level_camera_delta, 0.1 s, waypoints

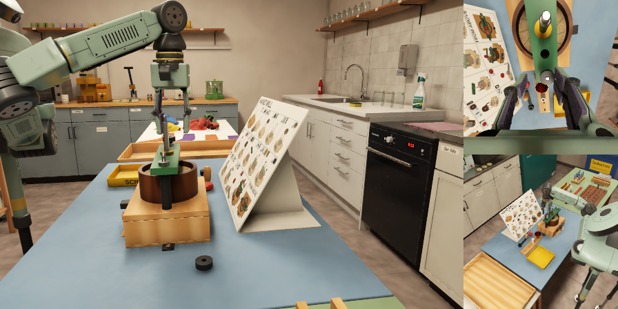R -145 121 772, -1 100 0, -100 -1 -2, 49. Base. Camera 337, 0 25 97, 100 1 0

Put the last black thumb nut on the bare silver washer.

R560498454500467500500 B500500500
